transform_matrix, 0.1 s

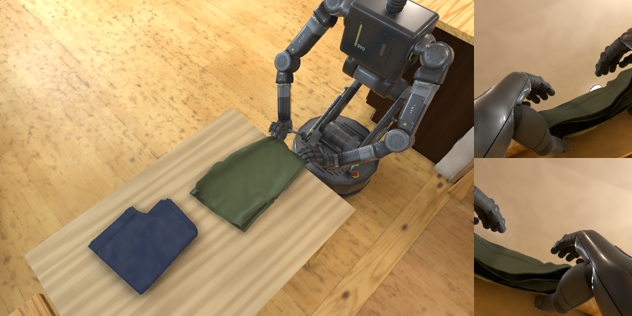R 532 -65 755, 92 38 7, -8 0 100, 73, tips 16 5 124, 21 92 126, 4 94 126, -12 94 121, -28 91 108. L 522 53 747, 93 -37 7, 8 0 -100, 74, tips 15 -4 124, 21 -93 125, 4 -94 125, -13 -95 122, -27 -89 109. Base. Camera 1230 432 1965, -36 -39 -85, -73 69 -1
right matrix: -0.376 -0.081 0.923 0.532 0.926 0.001 0.377 -0.065 -0.032 0.997 0.075 0.755; gripper: 0.073; thumb: 0.016 0.005 0.124; index: 0.021 0.092 0.126; middle: 0.004 0.094 0.126; ring: -0.012 0.094 0.121; little: -0.028 0.091 0.108
left matrix: -0.368 0.077 0.927 0.522 -0.929 0.001 -0.369 0.053 -0.029 -0.997 0.071 0.747; gripper: 0.074; thumb: 0.015 -0.004 0.124; index: 0.021 -0.093 0.125; middle: 0.004 -0.094 0.125; ring: -0.013 -0.095 0.122; little: -0.027 -0.089 0.109
base: 0.000 0.000 0.000

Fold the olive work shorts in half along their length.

right matrix: -0.375 -0.077 0.924 0.528 0.926 0.003 0.377 -0.066 -0.032 0.997 0.070 0.758; gripper: 0.056; thumb: 0.015 0.013 0.125; index: 0.021 0.081 0.126; middle: 0.004 0.082 0.126; ring: -0.012 0.081 0.121; little: -0.028 0.082 0.109
left matrix: -0.368 0.078 0.927 0.517 -0.929 0.001 -0.369 0.054 -0.030 -0.997 0.072 0.750; gripper: 0.053; thumb: 0.015 -0.017 0.124; index: 0.021 -0.081 0.125; middle: 0.004 -0.082 0.125; ring: -0.013 -0.084 0.122; little: -0.027 -0.079 0.109
